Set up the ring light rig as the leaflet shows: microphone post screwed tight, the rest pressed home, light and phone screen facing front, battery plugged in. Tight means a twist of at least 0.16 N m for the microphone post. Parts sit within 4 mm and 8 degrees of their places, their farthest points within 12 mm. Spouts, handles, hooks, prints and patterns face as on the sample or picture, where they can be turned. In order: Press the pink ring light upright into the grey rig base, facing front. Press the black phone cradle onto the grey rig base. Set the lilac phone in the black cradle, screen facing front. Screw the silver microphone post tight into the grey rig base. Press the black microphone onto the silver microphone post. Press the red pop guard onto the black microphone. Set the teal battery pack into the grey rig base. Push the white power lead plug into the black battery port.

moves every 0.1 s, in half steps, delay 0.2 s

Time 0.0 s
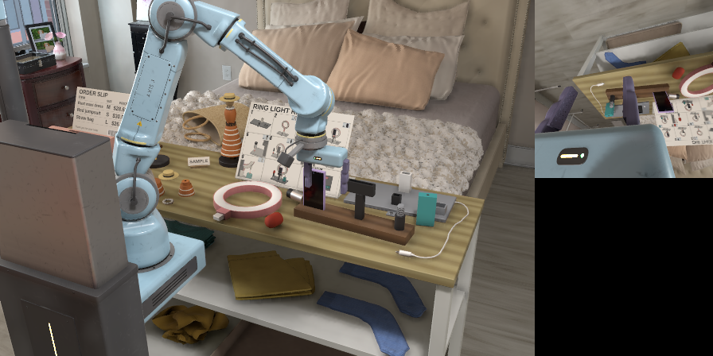C524 R521642546501600500411501545072e452549558

hold
B500496500
B500485500
B500470500
B500457501
B499448501
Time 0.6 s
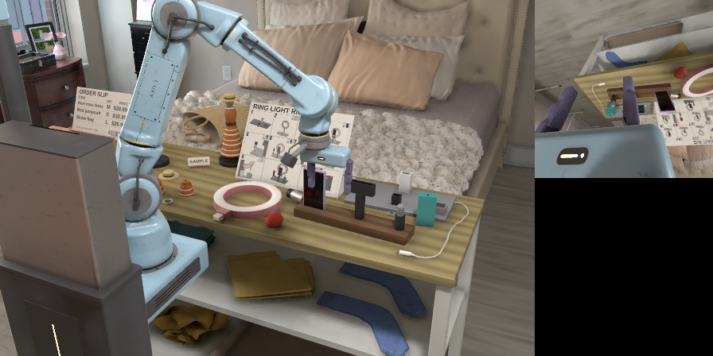C524 R526642544501600500411501545072e457549555

B499444501
B500444500
B500449500
B499458501
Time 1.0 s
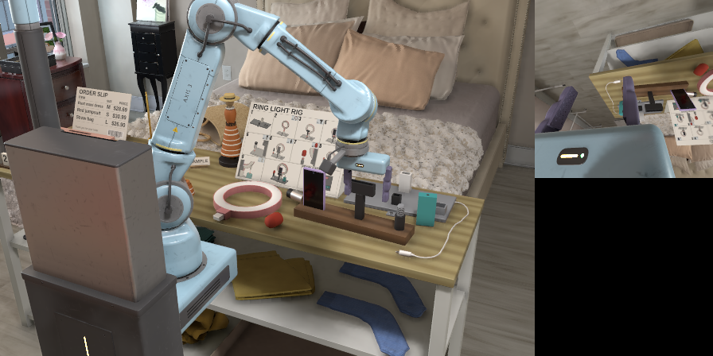C524 R547642533501600500411501545072e478549544

B499471501
B500486500
B501497494
B500502480
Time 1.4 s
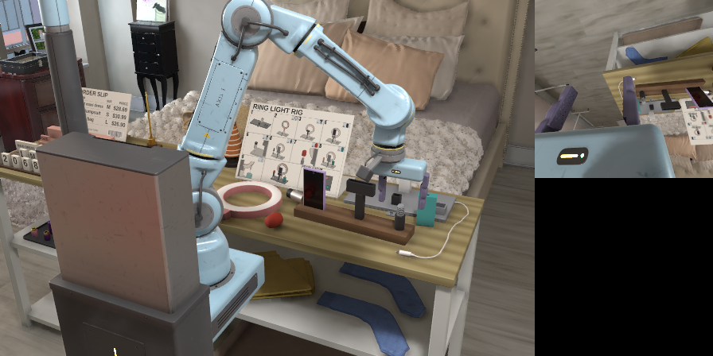C524 R560642527501600500410500545072e490549538

B499502463
B500500448
B501499438
B500499435
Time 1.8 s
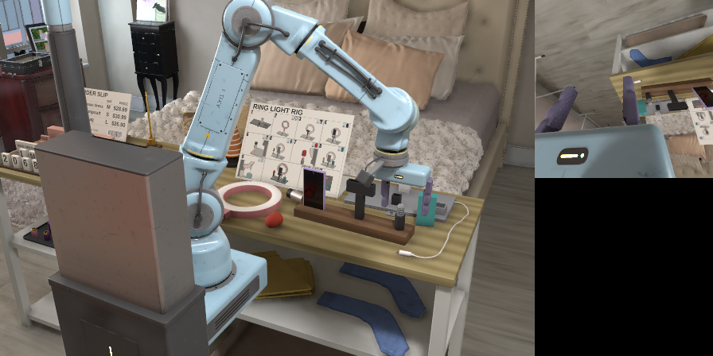C524 R559642516501600500415501553072e491549534

B500500436
B500500443
B500500454
B500500470
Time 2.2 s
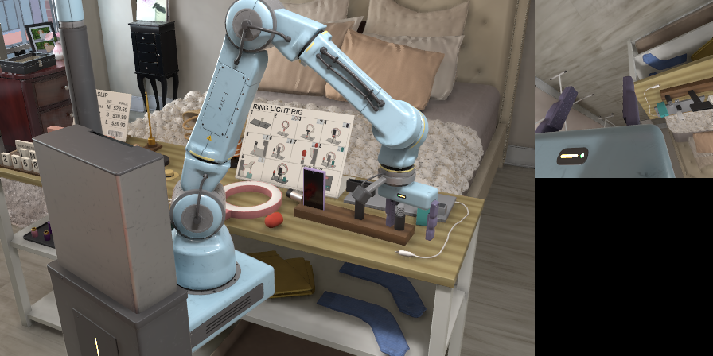C524 R557642496501600500427501568072e494549526

B500500487
hold
hold
hold
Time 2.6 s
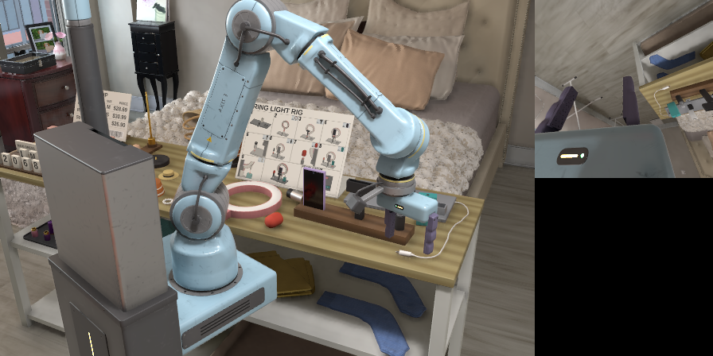C524 R556642489501600500431501572072e494549523

hold
hold
R490508531500506500500
R479516566500514500500
R471522596500520500500
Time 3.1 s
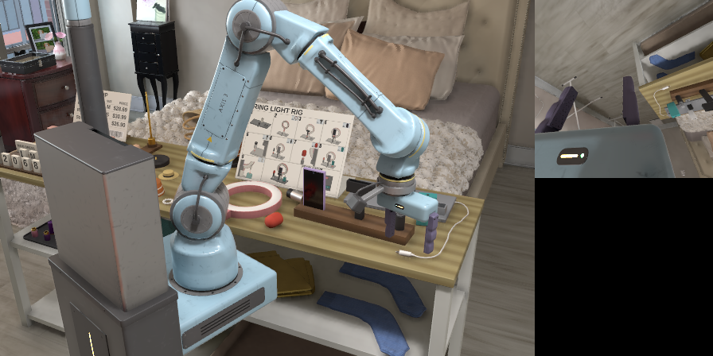C524 R555643490501600500431501573072e493549524

R468528610500524500497
R465530618500524500500
R464530617500524500497
R464530617500526500500
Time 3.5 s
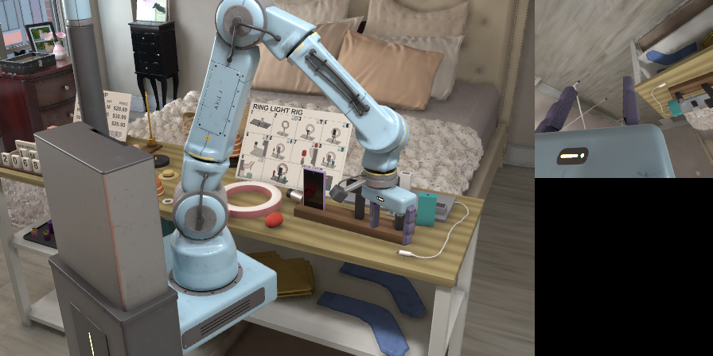C524 R549648511501600500443501582069e486546530

R464530617500526500500
R464530617500526500500
R465530616500526500500
R465530618502524501497
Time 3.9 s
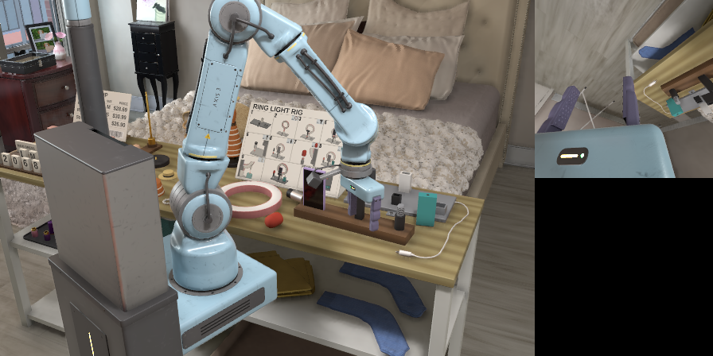C524 R541655537501600500460501591068e483546536

R465530618502526501500
R465530618500526500500
R465530618500526500500
R464530617502526501500
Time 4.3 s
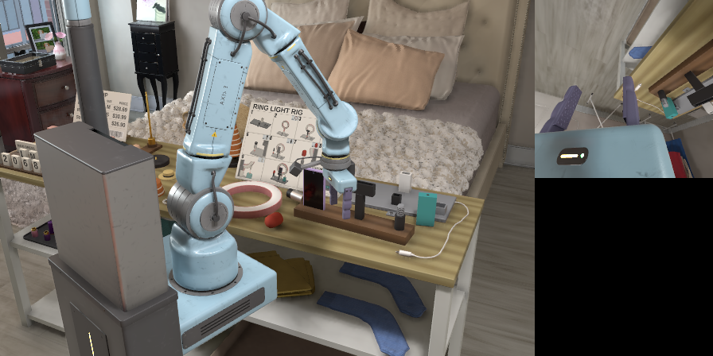C524 R533661563501600500478500597065e485548546

R465530618502526501500
R465530618500524500497
R465530618500524500500
R464530617500526500500
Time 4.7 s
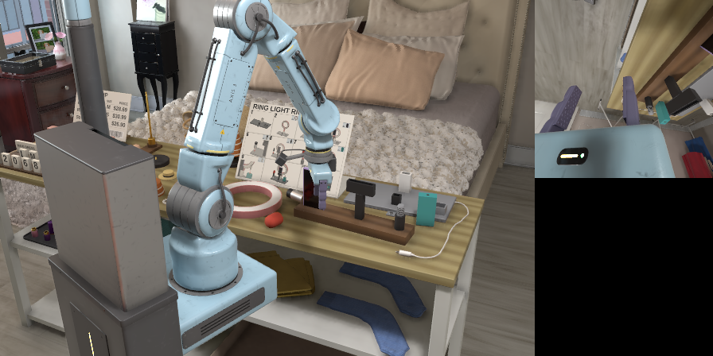C524 R525668589500600500496500600065e486552562

R466530617502526501500
R465532618502526501500
R466530617501526498500
R465530618501524498500
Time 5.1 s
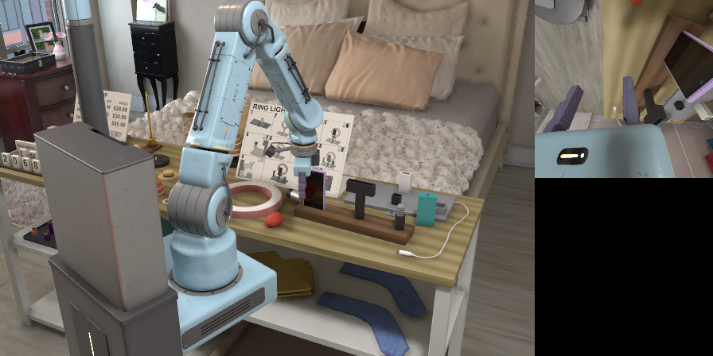C524 R517674614500600500515500599062e483560580

R465530618502524501497
R467530615502526501500
R468530618500526500496
R467532619500524500500
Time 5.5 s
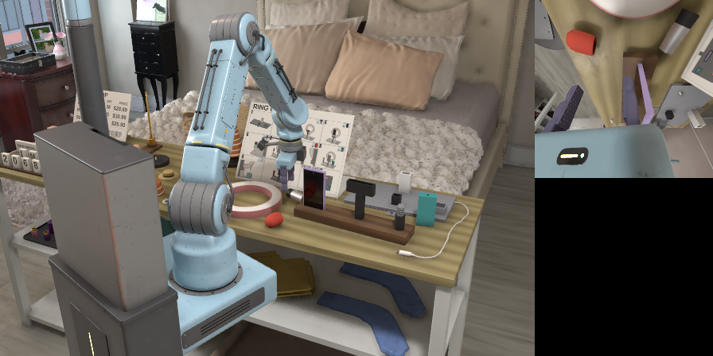C524 R510681640500600500533500594060e477571597

R468532618500524500500
R468532613502524501500
R471536605503522499500
R481542574501516498500
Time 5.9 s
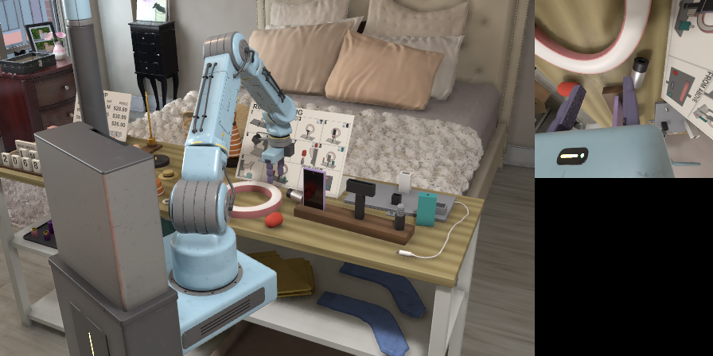C524 R502688666500600499550500587058e470588612

R492542539500510500500
R501526514
hold
hold
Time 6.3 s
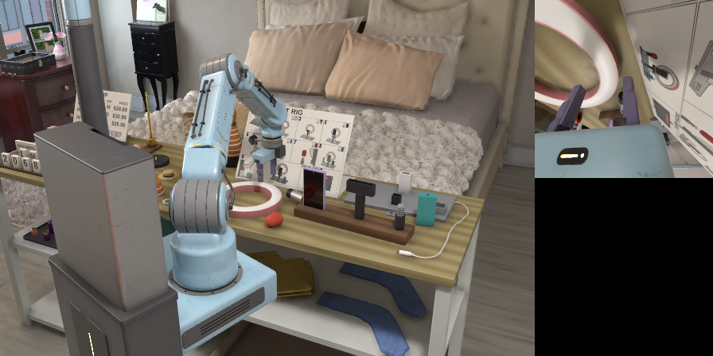C524 R497696679500600499559500581058e468599619

R501500498
hold
hold
hold
R488520498501500498490
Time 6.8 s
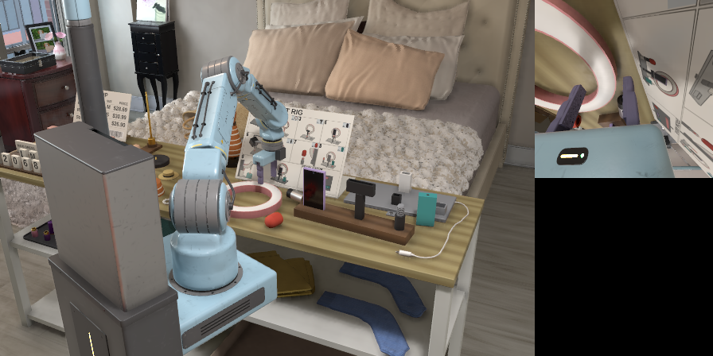C524 R498697679500600500559500581058e468599619

R477538496501498498484
R478548494
R491542495502500501490
R497528496
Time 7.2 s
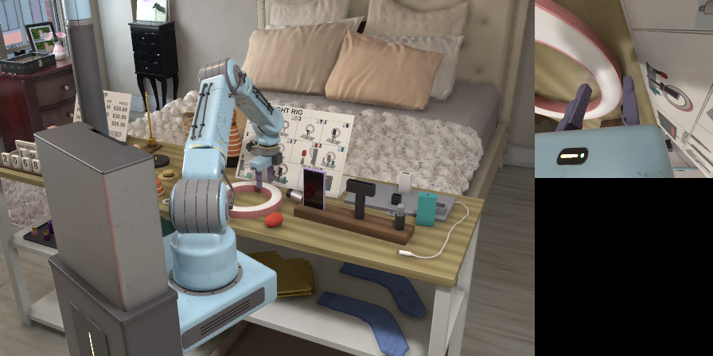C524 R494703679501600500558499581042e466602621

R497510496500500500462
hold
R498500499
hold
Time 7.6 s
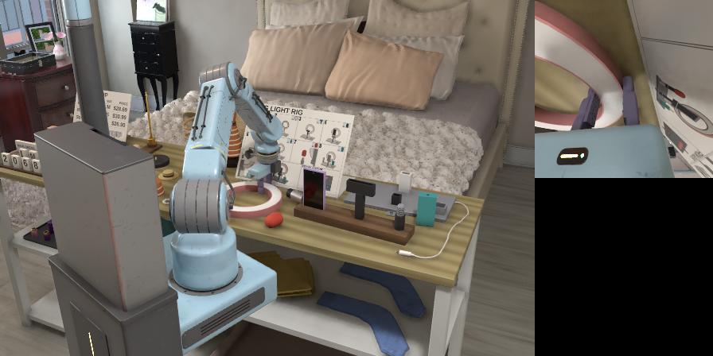C524 R493707678501600501558499581032e467603621

hold
hold
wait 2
R501468498
R503432499503500499500
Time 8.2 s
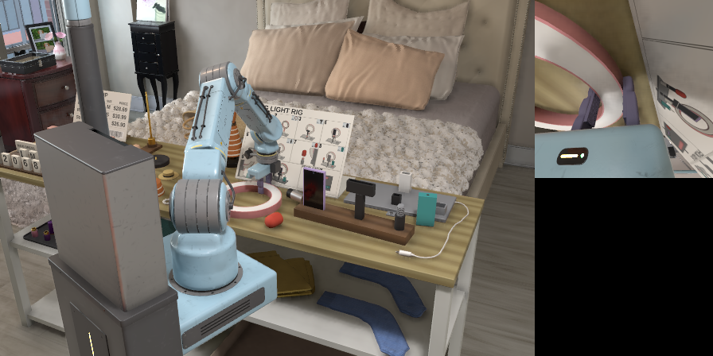C524 R493707678501600501558499581031e466603621

R512400500510500494500
R523388499518498489500
R531378499522498485500
R535376499525498484500
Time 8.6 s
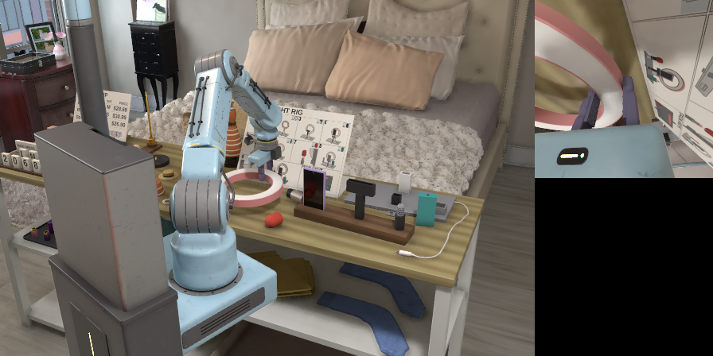C524 R496688678506599510557488581031e464589614

R537378500528498483500
R537376500528498483500
R538376498528498483500
R542376499529498482500
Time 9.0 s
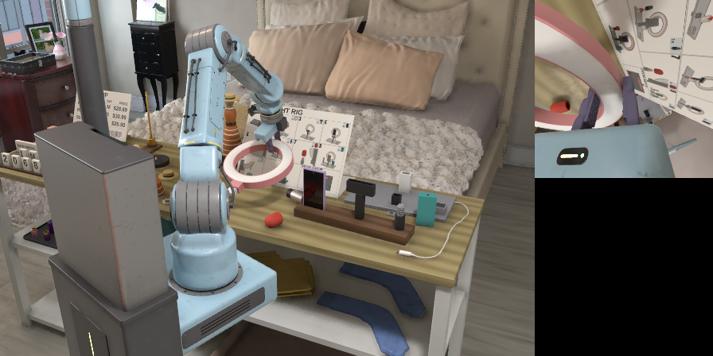C524 R504662678518593531553464577031e462572600

R548382497531496481500
R559386497532496479500
R575396494534498480500
R585408493537498479500
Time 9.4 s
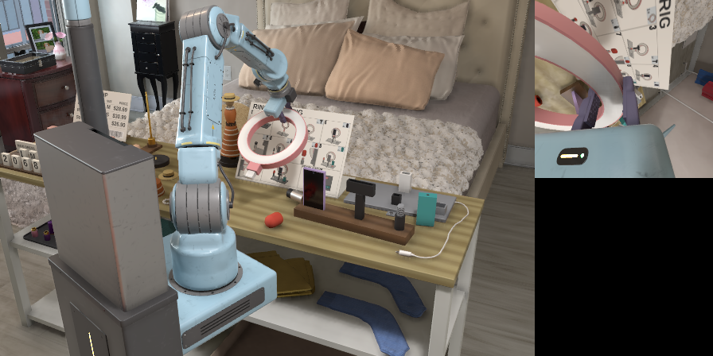C524 R515636678531579553543438566031e463561586

R574438491528498483500
R560464490519498487500
R551476495517498491500
R555476492517498491500
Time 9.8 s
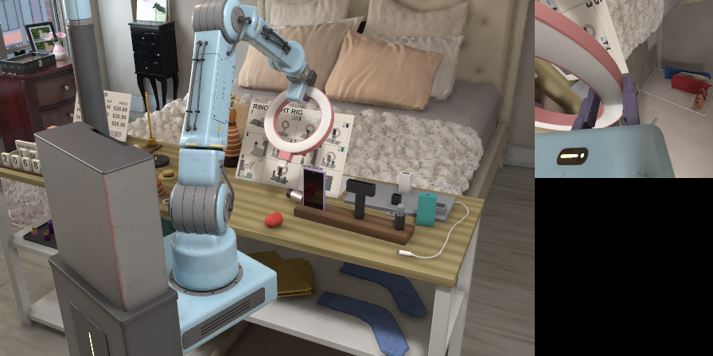C524 R531621676539560570533420550031e474556576

R555480492517498491500
R555486492515498490500
R556490490514498492500e561510477
R556490490516498493500e556512481
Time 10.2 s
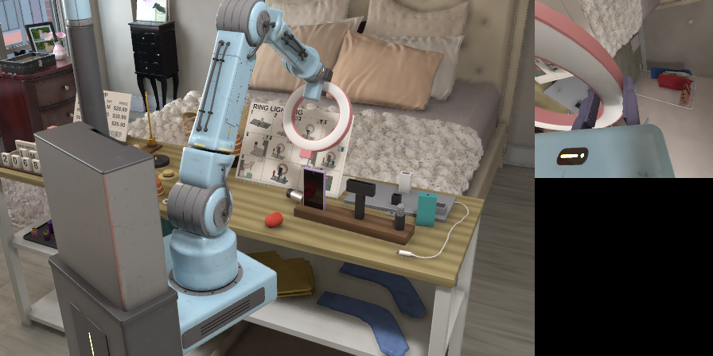C524 R543618675543547577525412540031e489556570

R568490490518498489500e560516483
R593492486524498486500e580528481
R616494482528498483500e599542475
R625494478528496483500e606552470
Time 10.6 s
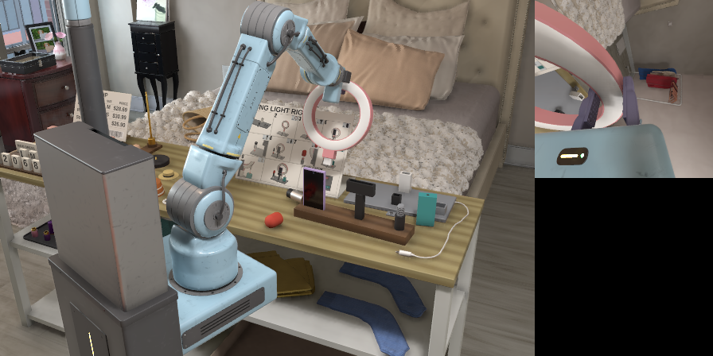C524 R559616673545531583517405526031e503560566

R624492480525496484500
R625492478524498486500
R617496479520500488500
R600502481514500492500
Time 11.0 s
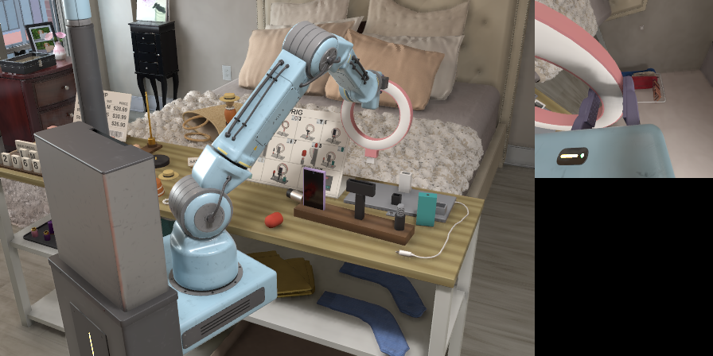C524 R586615668546509589505400507031e526573560

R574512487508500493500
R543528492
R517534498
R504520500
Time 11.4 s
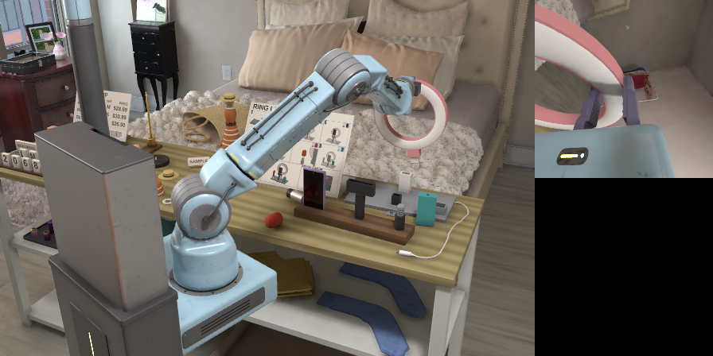C524 R603618665546500589500400500029e538585557

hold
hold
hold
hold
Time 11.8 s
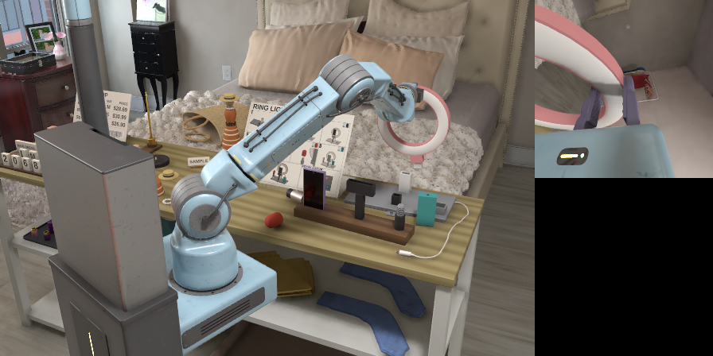C524 R603621665546500589500400500029e539587557

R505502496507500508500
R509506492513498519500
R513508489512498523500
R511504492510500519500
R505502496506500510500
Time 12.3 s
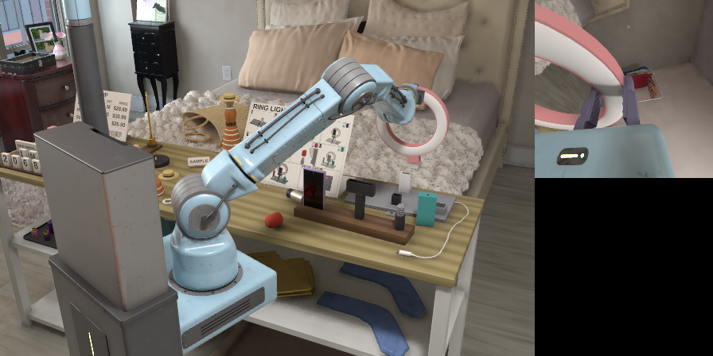C524 R605622664545499589510401495029e542590554

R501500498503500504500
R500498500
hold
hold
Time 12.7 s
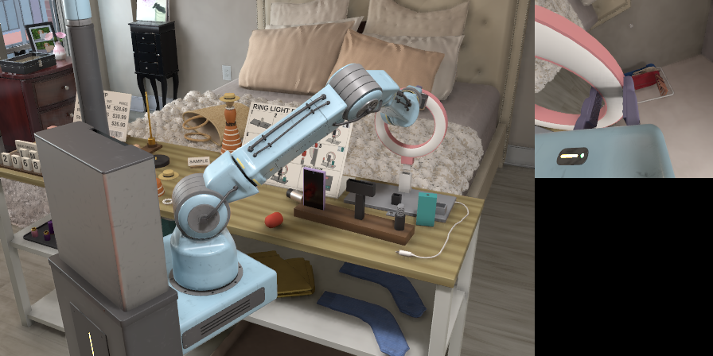C524 R606622663545500589517402491029e543591553

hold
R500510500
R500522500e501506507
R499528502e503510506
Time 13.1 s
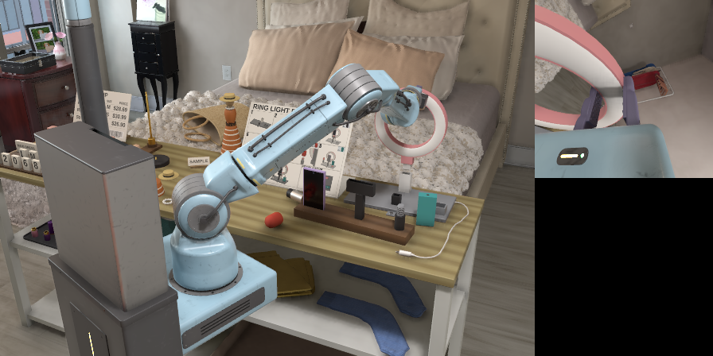C524 R606623664545500589516402491029e543592553

R497526501e507512504
R498528499
R500524500
R500512500
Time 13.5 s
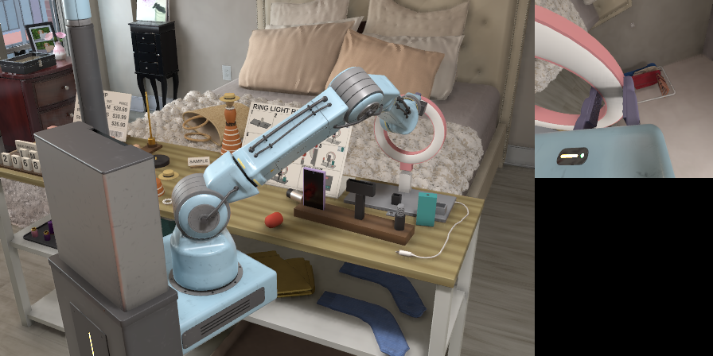C524 R606630664545500589516402491029e544594554

R500504500
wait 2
R499516502
R499530502
R499542502
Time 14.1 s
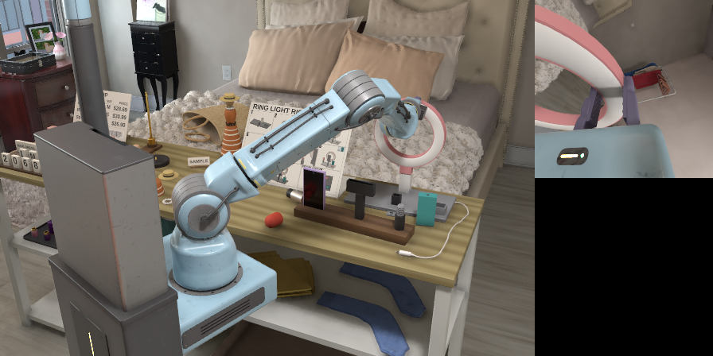C524 R606631664545499589517402491029e545595555

R501550503
R503552504
R501552503
hold
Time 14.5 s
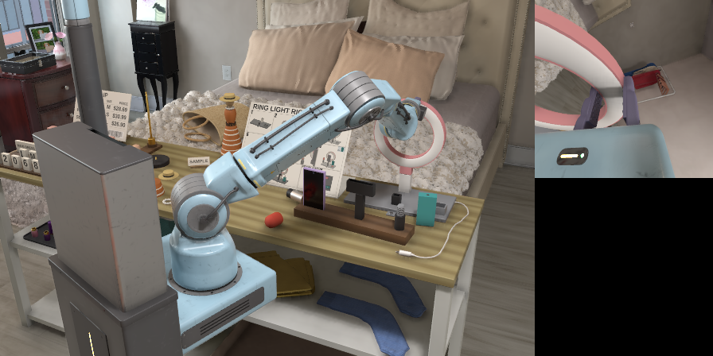C524 R606631663546498589516402490029e546596555

hold
R501536503
R501522503
R499512502
R499502502
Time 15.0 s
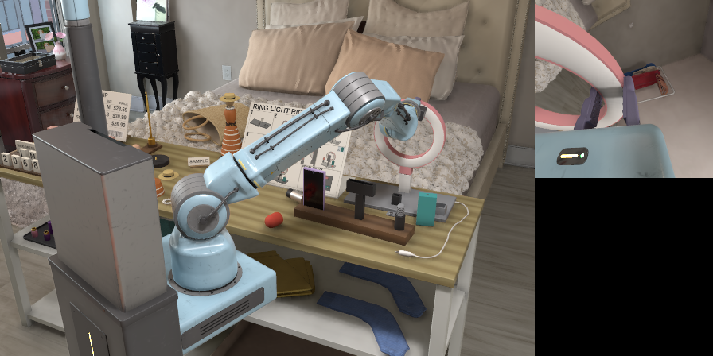C524 R606631663546498589516402490029e545596554

R499498502
R499496502
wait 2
R499496502497500501512
R499494502
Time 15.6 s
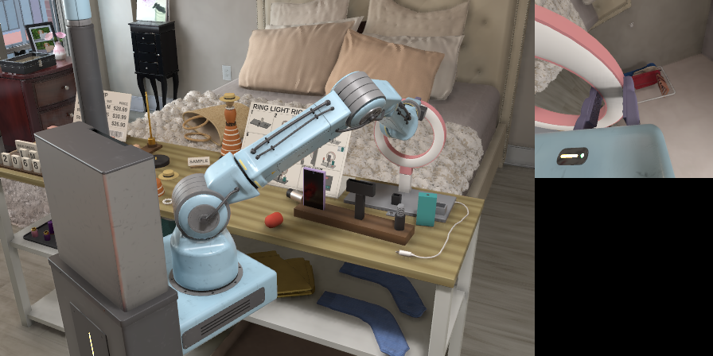C524 R606631664545499589516402490029e545595554

hold
R500504500499500502500
hold
hold
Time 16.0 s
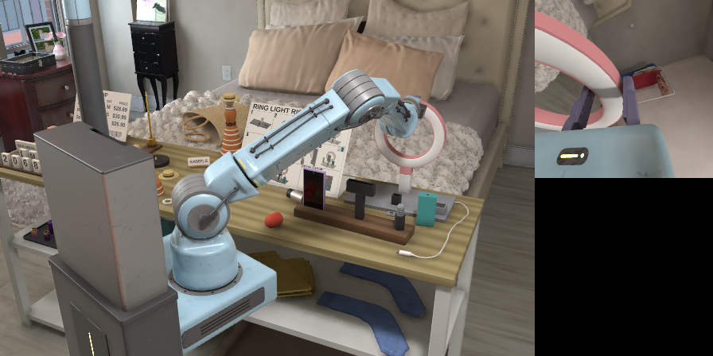C524 R606630664545500589516402491041e545595554

hold
R501500498
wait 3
R487498474
R472498448497500501500e485460462
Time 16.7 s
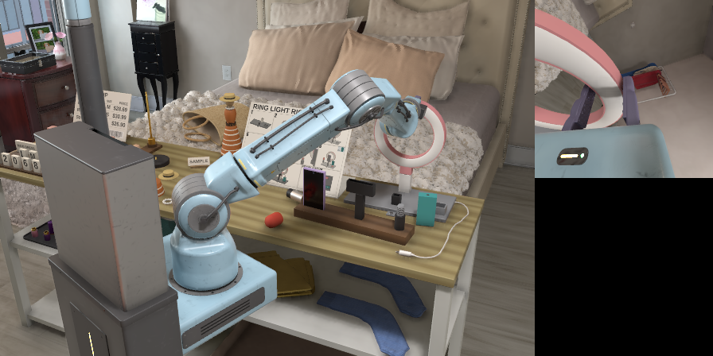C524 R606630664545500589517402491041e545595554

R457502425489500503500e468436450
R446516421476500510500
R437526425460500514500
R434538433445502517503
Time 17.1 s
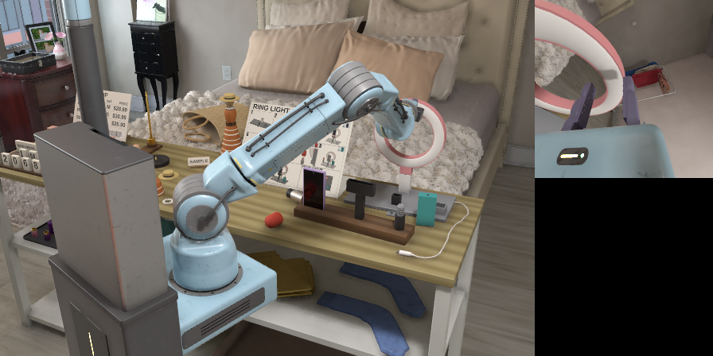C524 R599631652545506589519402497041e539582545

R435544440438502520500
R437546444437502522500
R441548446437502522500
R441548453437502522500
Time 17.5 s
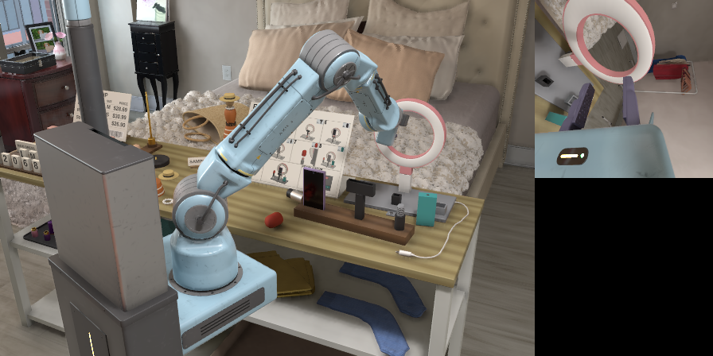C524 R585639637543545578532411534044e524567542

R445550460437502522500
R446552465438502520500e489498533
R450552470438502520500e497508542
R454552472437502522500e503516557
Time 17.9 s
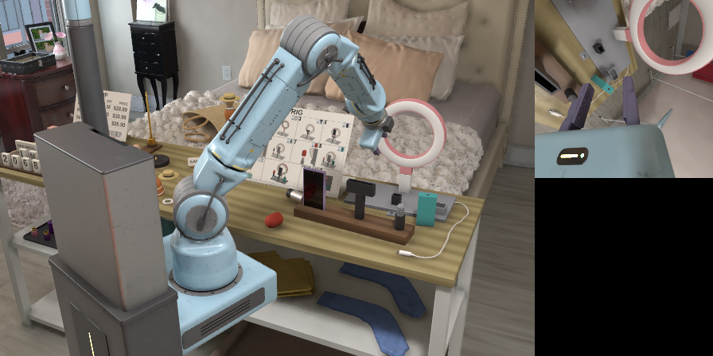C524 R573649627534581548545441567044e518563546

R457556478437502522500
R461560483441502519500
R475560488457502515500
R488552493477500508500
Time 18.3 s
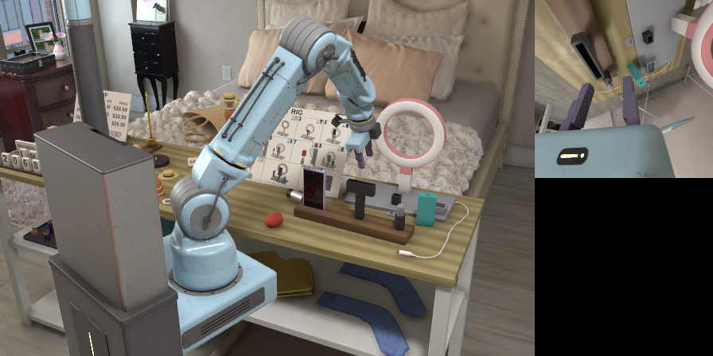C524 R563661622520598507552483584044e520568559

R498530495491500504500
R498512499
hold
hold
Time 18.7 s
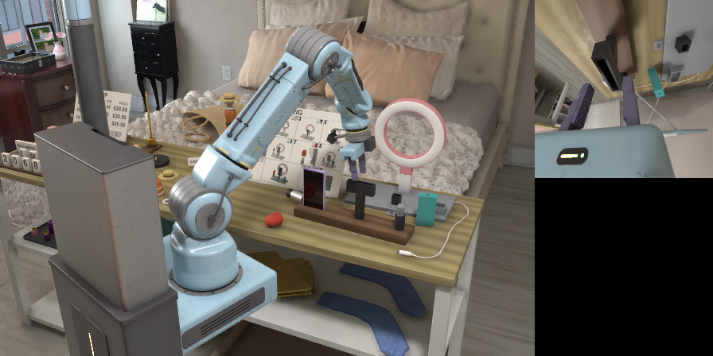C524 R561669620515599492552500585044e522573565

hold
R500524491500500500491
R500550484498500499486
R503560483e522524506
R503552490500500500495
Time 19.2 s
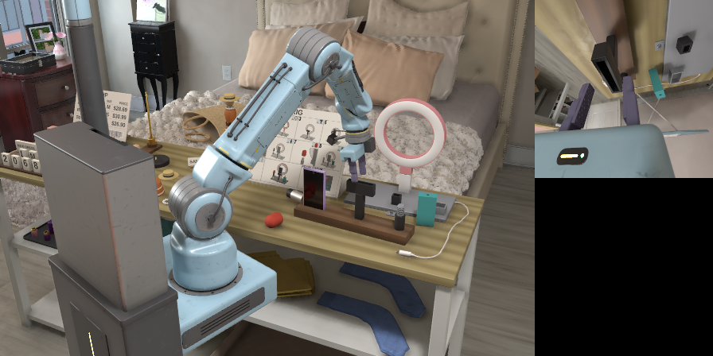C524 R561673619515599491553500585038e524574566

R502532492
R500512496501500498472
R499502497
R499500497
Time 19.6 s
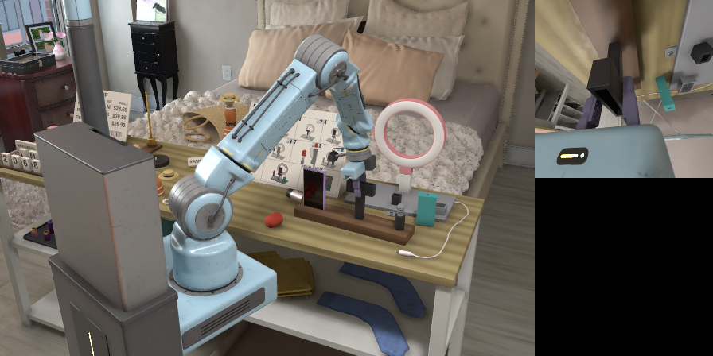C524 R561682617515598491553500585025e526578566

hold
hold
hold
R500470500
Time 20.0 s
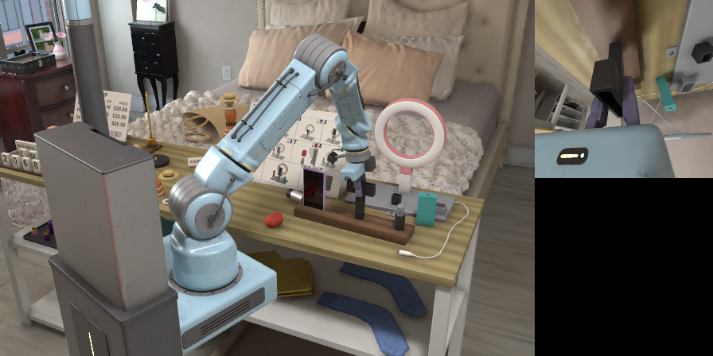C524 R561682616516598491553499585018e526577566

R501440503
R508428509
R525438521
R551458545499496502500
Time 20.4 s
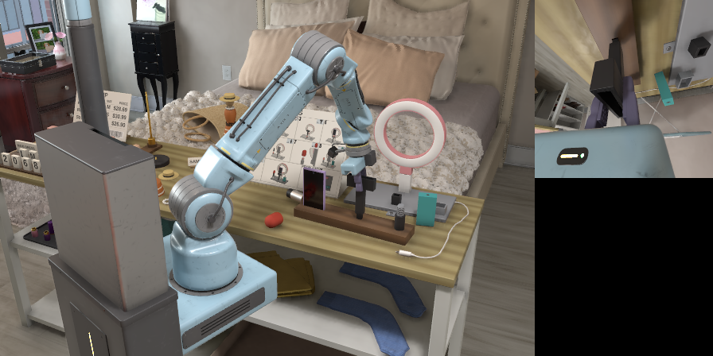C524 R561674617516598491553499585018e523573564

R570478563499494502500e536552534
R582492571500494500500
R581494569501494498500
R572496564501494498500
